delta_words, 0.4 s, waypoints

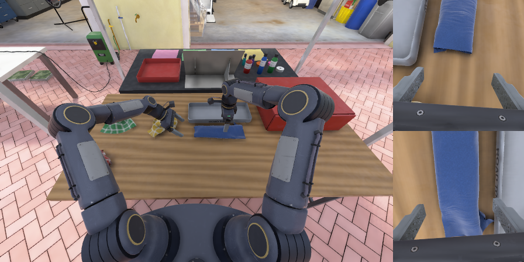R 153 596 532, 0 100 0, 0 0 100, 100. L -85 629 524, 67 74 0, 0 0 -100, 100. Base. Head 0 52. Camera 693, 0 78 62, 100 0 0

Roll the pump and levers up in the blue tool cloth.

R right 2 tipaway 0 open 1 L right 4 up 2 tipleft 1 close 3 B500500500
